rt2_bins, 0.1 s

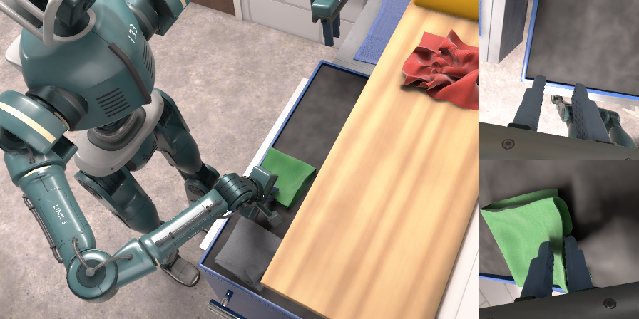R 459 -1 414, 10 50 -86, -10 -85 -51, 14. L 428 405 542, 18 -14 -98, 0 -99 14, 30. Base. Camera 736 -403 1417, -34 39 -86, 86 49 -12

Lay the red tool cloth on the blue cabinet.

0 127 126 128 128 128 128 213 128 128 128 128 128 128 186 128 128 128
